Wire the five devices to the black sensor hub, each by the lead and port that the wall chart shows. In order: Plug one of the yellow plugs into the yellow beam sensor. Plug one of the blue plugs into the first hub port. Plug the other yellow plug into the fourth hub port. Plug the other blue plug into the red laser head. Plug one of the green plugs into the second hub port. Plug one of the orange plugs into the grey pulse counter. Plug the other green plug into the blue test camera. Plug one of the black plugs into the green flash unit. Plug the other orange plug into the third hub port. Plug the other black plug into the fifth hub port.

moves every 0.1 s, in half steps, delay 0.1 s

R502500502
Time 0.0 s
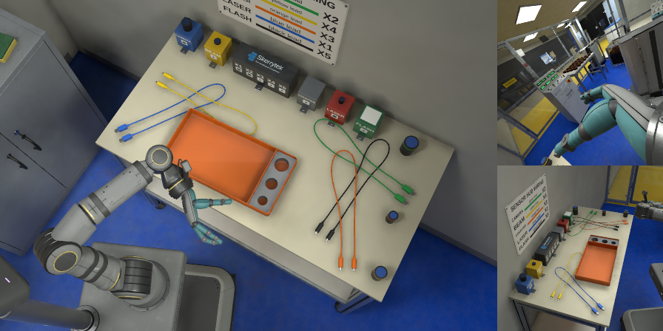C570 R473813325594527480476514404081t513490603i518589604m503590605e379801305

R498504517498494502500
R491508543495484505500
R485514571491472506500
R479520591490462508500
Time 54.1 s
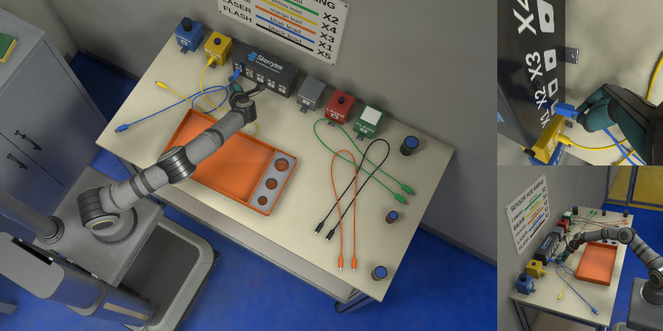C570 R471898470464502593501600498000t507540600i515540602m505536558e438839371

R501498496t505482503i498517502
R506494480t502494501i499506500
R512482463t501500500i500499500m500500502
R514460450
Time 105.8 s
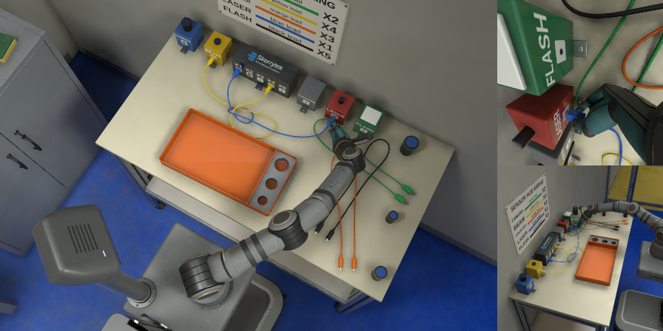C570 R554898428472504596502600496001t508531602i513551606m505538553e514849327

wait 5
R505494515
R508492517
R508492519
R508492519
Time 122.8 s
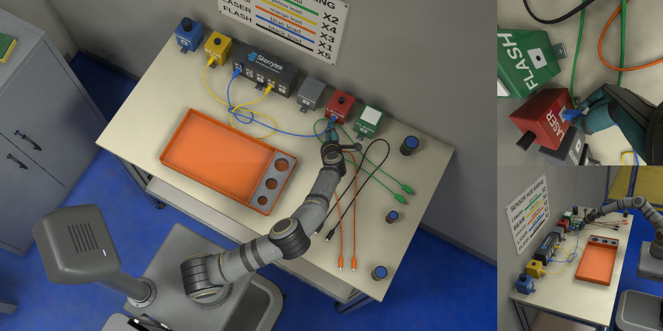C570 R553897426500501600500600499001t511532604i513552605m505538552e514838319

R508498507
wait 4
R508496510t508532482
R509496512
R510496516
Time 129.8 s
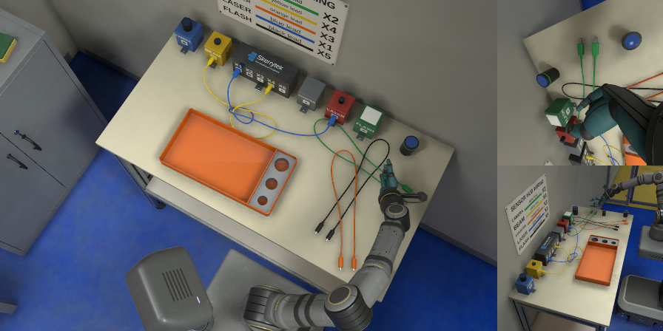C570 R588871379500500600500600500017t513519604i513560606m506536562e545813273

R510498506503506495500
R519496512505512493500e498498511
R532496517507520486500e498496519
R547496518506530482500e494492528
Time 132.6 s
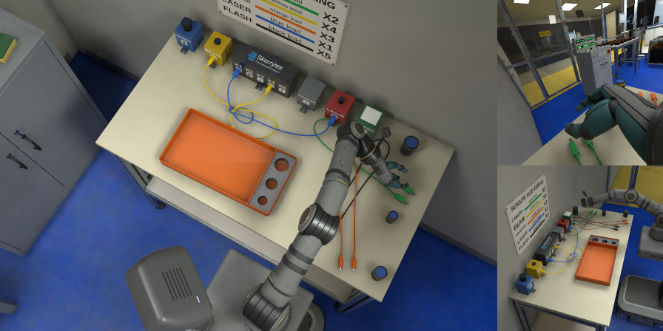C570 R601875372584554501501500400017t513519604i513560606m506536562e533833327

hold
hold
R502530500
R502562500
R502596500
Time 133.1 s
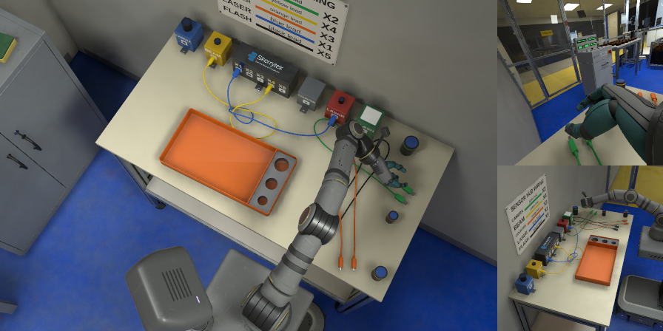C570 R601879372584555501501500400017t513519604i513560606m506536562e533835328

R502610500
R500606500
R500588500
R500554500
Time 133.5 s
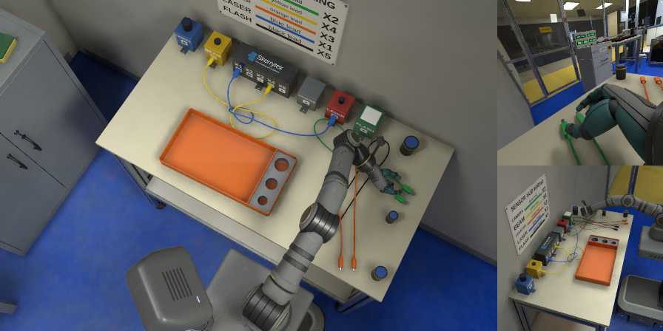C570 R601897372584554501501500400017t513519604i513560606m506536562e534845330

hold
hold
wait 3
R500500500
hold
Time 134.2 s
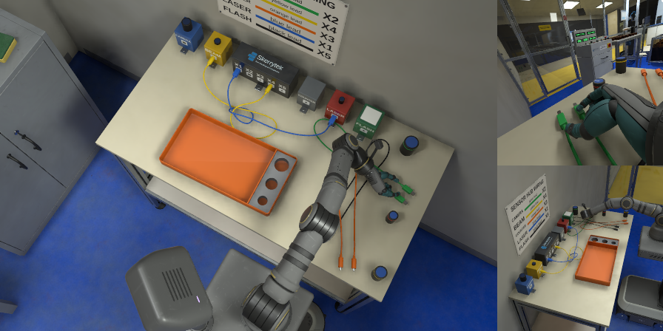C570 R601900372584555501501500400017t513519604i513560606m506536562e534847331

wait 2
R520500500500502498500
R538502498
R547510498
R538518498
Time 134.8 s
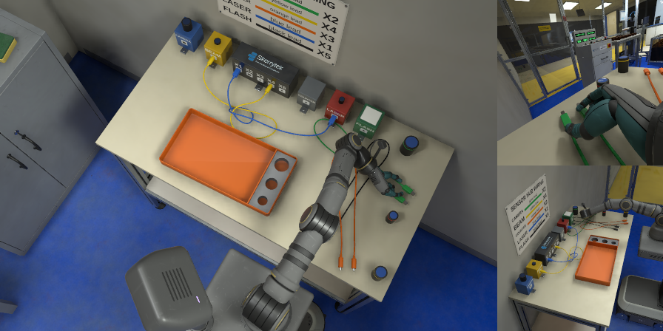C570 R605900372584554500500500400017t513519604i513560606m506536562e534849331

R524526499
R514528499
R508520500
hold
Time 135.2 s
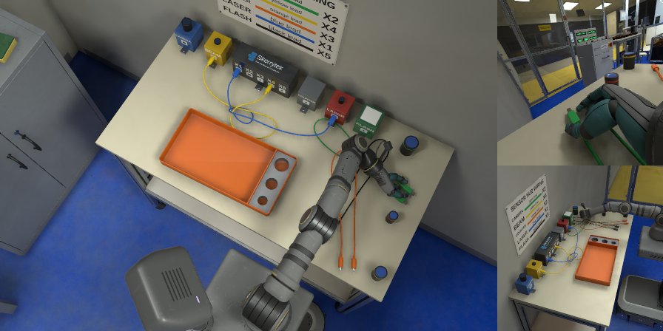C570 R609903372584554500500499400017t513519604i513560606m505536562e535857332

Rt500504500i500494500
hold
Rt500504500i500494500
Rt499504500i500494500
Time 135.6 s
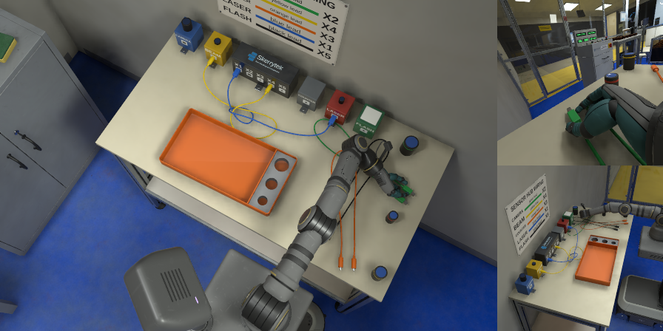C570 R609903372584554499500499400012t513521604i513556606m505536562e534858332

Rt499504500i500494500
Rt500504499i501494498
Rt501514496i502486494m500501498
Rt502523491i504478489m500500497
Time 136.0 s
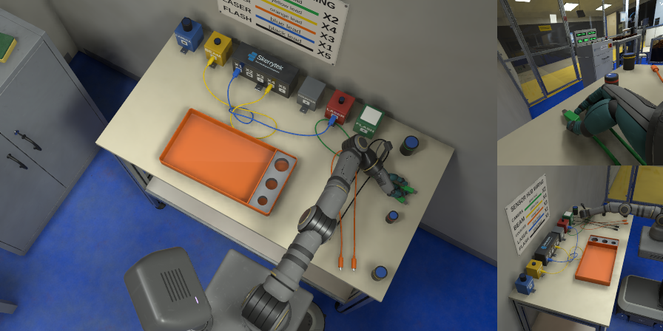C570 R609903372584554499500499400007t513524604i513551605m505536562e534858332

R504502501t503524490i504479490
R504478501t503524490i504479490m501500497
R504448501504500499500
R502416500t503520493i503481492m500500497
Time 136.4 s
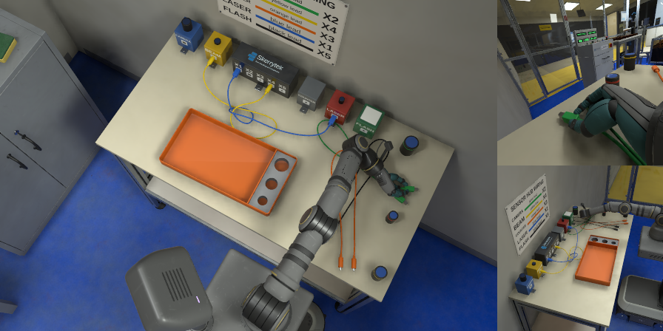C570 R609901372584554500500499400003t512527603i514549604m505537558e535855332

R500410498t503512497i502488496
R500422500t502508498i501491497m500500497
R500446500
Rt502509497m500500498
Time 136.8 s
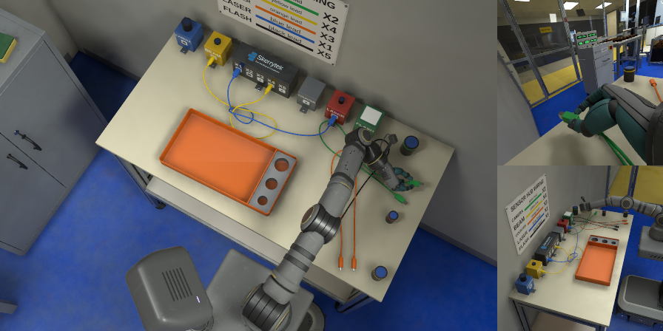C570 R609888372584554500500500400004t513526604i513550605m505537555e535847330

Rm500501498
hold
hold
R502518500
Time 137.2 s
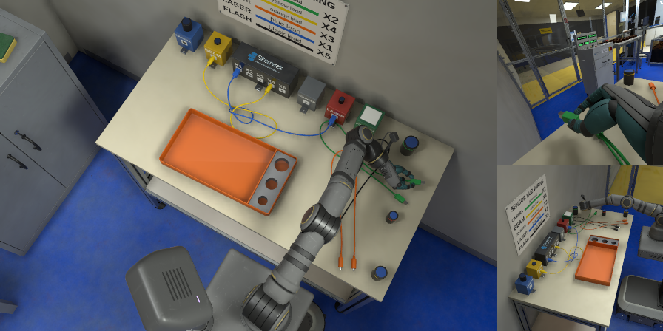C570 R609886372584554500500500400005t513526604i513550605m505538553e535845330

R502538500
R500554500
R500556498
R500558498
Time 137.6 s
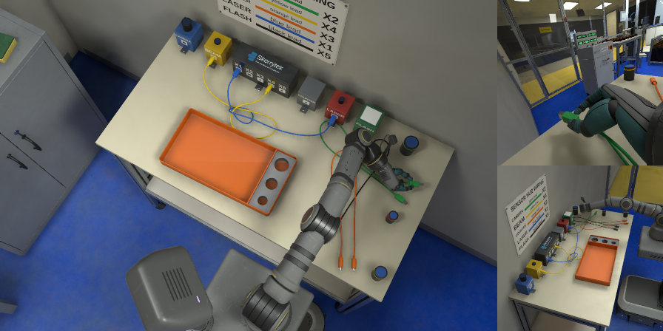C570 R609892372584554500500500400005t513526604i513550605m505538553e535848331

R500558500
R500556500
R500550500t501507498i501493498
R502532498t500502499i500498499
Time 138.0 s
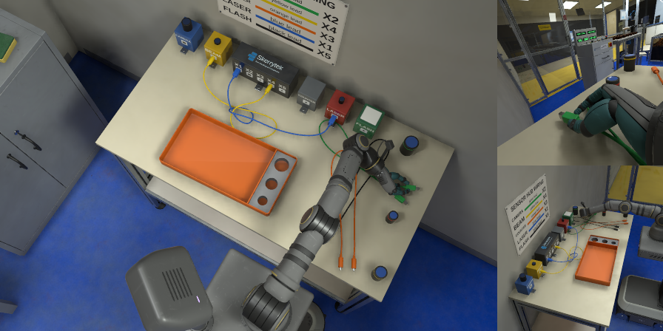C570 R609903372584554500500500400005t513526604i513550605m505538553e535857332

R502516500t500499500i500501500
Rt500499500i500501500
Rt500498500i500502500
Rt500498500i500502500
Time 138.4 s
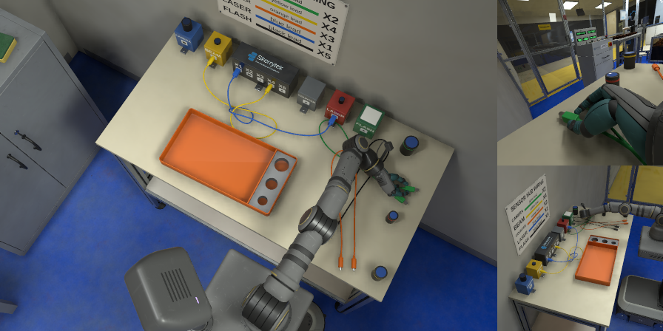C570 R609904372584554500500500400007t513525604i513551605m505537552e535858332

Rt500494500i500507500m501500502
Ri500507500m501499506
R502512500
Rm500500507
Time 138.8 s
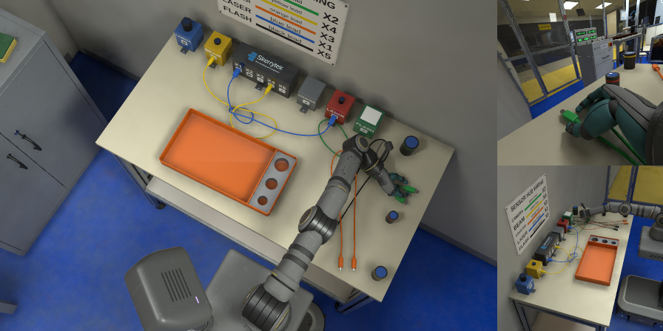C570 R609904372584554500500500400015t513519604i513558605m505535555e534858332

R500510498i500502500m500503509
R487498499m500503509
R473484500m500503509
R459478499m500502506
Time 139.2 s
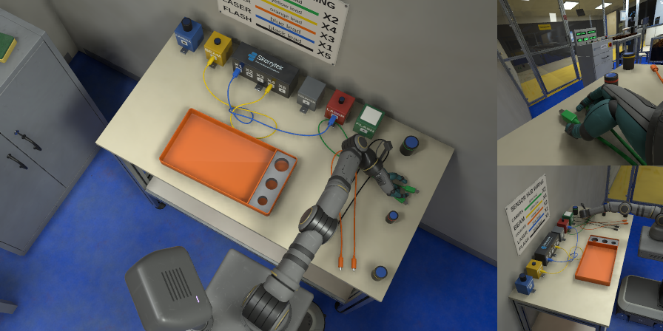C570 R608903372584555500500499400018t513519604i513560605m505537563e535857332

R455476500m500501502
R465484498m500500498
hold
hold
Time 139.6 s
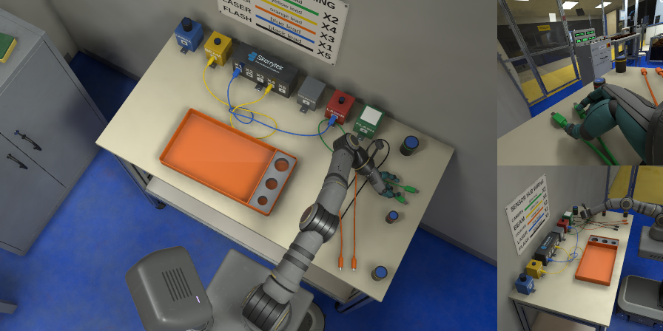C570 R601900372584554500500500400018t513518604i513560605m505538565e534847331

Rm500500498
Rm500499498
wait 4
R500500502
hold
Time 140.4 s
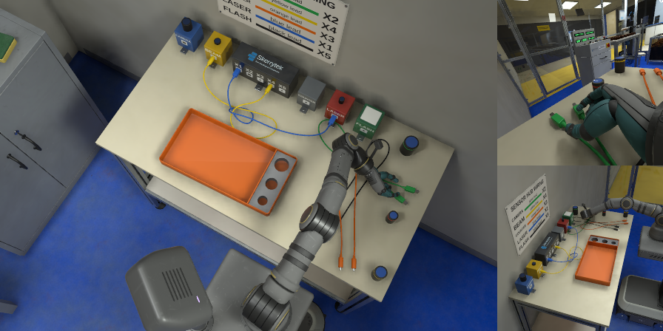C570 R601900372584554500500500400018t513518604i513560605m505537563e534847331

hold
R502500500
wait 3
R487498488500510502500t500501500i500498500
R474496477500520502500t501509498i501491498m500500498
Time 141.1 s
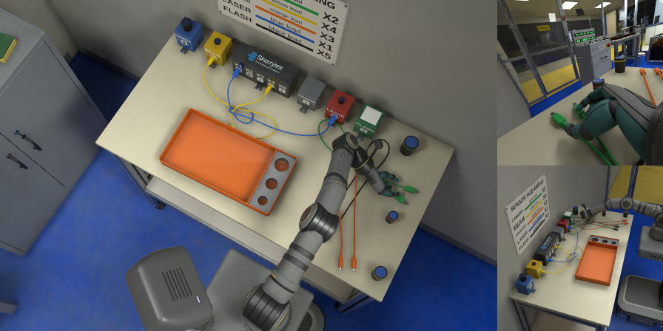C570 R601900372584554500500500400018t513518604i513560605m505537563e534848331

R465496471500522502500t500502500i500498500m500500499
R465500469500520502500t501511498i501490498m500500498
R477500478t499496501i499504501m500500501
hold
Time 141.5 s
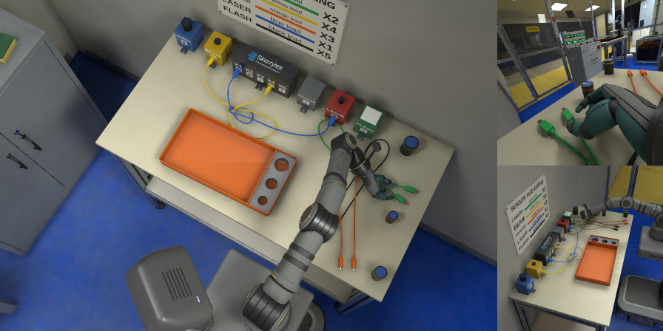C570 R596900368583555491489501401010t514524603i514555604m505537561e534846331

R497500497
R500500498
hold
hold
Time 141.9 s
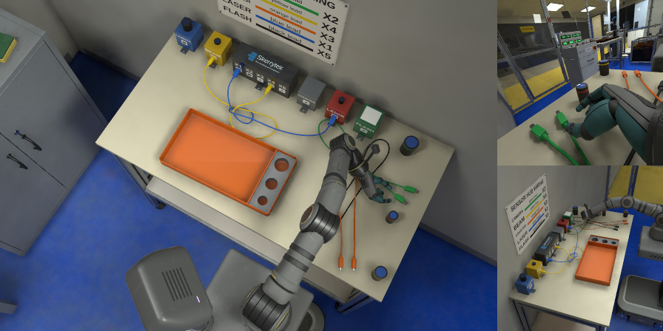C570 R595900366583555489487500401016t513519604i513559605m505537562e534845330

hold
R520500496
R537504492500502500500
R543510489
R537518490
